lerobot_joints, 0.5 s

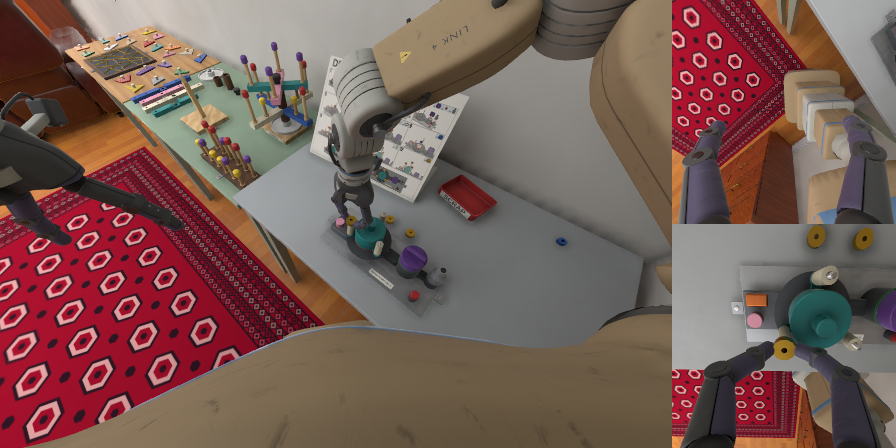R joints 115 -3 -128 96 -50 21 -31, 358 -110 117, 0 0 -100, -78 -62 0, 18, tips 0 -17 146, 0 17 146. L joints 151 39 -122 130 -67 41 -93, 269 239 310, 0 0 -100, 0 -100 0, 126, tips 0 75 146, 0 -74 147. Torso joints 568. Base. Camera 68 -40 566, 53 -6 -84, -15 -99 -2
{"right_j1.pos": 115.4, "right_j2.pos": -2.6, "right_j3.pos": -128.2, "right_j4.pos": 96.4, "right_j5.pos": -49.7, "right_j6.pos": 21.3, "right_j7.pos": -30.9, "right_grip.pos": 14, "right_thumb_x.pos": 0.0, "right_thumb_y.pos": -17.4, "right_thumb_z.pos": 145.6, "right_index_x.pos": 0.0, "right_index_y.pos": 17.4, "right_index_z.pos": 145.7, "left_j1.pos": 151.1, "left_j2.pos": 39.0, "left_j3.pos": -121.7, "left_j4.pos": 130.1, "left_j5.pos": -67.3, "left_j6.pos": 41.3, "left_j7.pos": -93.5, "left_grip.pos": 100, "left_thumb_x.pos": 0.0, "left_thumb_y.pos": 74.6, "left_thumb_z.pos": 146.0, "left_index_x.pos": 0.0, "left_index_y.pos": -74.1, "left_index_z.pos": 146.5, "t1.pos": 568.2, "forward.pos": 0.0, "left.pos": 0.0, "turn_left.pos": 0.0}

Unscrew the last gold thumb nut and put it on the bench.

{"right_j1.pos": 115.5, "right_j2.pos": -2.8, "right_j3.pos": -128.1, "right_j4.pos": 96.3, "right_j5.pos": -49.8, "right_j6.pos": 21.5, "right_j7.pos": -96.0, "right_grip.pos": 3, "right_thumb_x.pos": 0.0, "right_thumb_y.pos": -2.7, "right_thumb_z.pos": 138.9, "right_index_x.pos": 0.0, "right_index_y.pos": -3.9, "right_index_z.pos": 136.0, "left_j1.pos": 151.2, "left_j2.pos": 39.0, "left_j3.pos": -121.7, "left_j4.pos": 130.1, "left_j5.pos": -67.3, "left_j6.pos": 41.3, "left_j7.pos": -93.5, "left_grip.pos": 100, "left_thumb_x.pos": 0.0, "left_thumb_y.pos": 74.6, "left_thumb_z.pos": 146.0, "left_index_x.pos": 0.0, "left_index_y.pos": -74.1, "left_index_z.pos": 146.5, "t1.pos": 568.2, "forward.pos": 0.0, "left.pos": 0.0, "turn_left.pos": 0.0}
